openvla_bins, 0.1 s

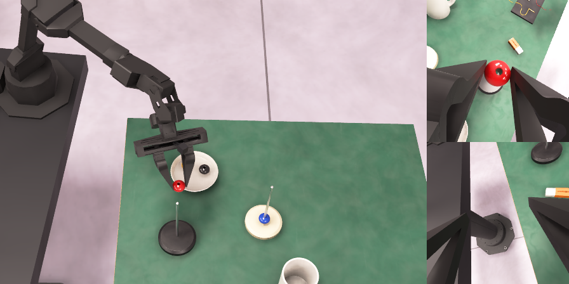R -226 320 1233, -10 -28 95, 98 11 14, 66. L -74 85 1356, 15 95 28, -96 21 -20, 27. Camera 1395, 5 -56 -83

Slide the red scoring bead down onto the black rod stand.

128 128 128 128 128 128 255 127 133 125 128 129 129 91
